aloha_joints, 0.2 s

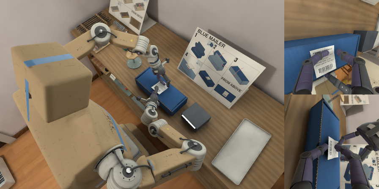R joints 61 22 -110 110 21 -51 86, 415 32 102, 66 59 -47, 58 1 82, 15, tips 0 -17 146, 0 15 147. L joints 96 5 -124 63 -31 29 -105, 493 22 95, 2 -48 -88, 2 -88 48, 19, tips 0 21 146, 0 -15 145. Torso joints 463. Base. Camera 111 -380 1029, 22 42 -88, 76 -64 -12
[1.676, 0.084, -2.167, 1.092, -0.548, 0.506, -1.834, 0.15, 0.000, 0.021, 0.146, 0.000, -0.015, 0.145, 1.072, 0.376, -1.928, 1.922, 0.375, -0.895, 1.507, 0.12, 0.000, -0.017, 0.146, 0.000, 0.015, 0.147, 0.463, 0.000, 0.000, 0.000]

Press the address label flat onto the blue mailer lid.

[1.653, 0.078, -2.175, 1.068, -0.539, 0.512, -1.843, 0.44, 0.000, 0.021, 0.146, 0.000, -0.051, 0.150, 1.061, 0.378, -1.942, 1.950, 0.416, -0.916, 1.470, 0.12, 0.000, -0.016, 0.146, 0.000, 0.015, 0.147, 0.463, 0.000, 0.000, 0.000]
